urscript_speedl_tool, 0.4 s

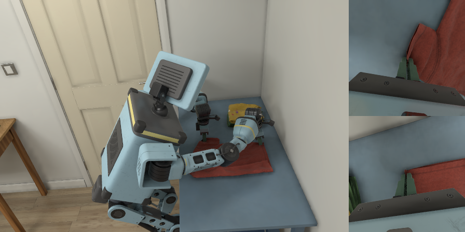R 368 1141 1294, 23 97 0, -1 1 -100, 3. L 56 1142 1368, 0 100 -1, -1 -1 -100, 5. Base. Camera 1157, -6 57 82, 99 11 0

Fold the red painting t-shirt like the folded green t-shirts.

speedl(in_tool([0.000, 0.004, 0.002, 0.00, 0.00, 0.00]), a=5) # right
rq_move(243) # right
speedl(in_tool([0.000, 0.006, -0.003, 0.00, 0.00, 0.00]), a=5) # left
rq_move(239) # left
set_base([0.000, 0.000, 0.000])
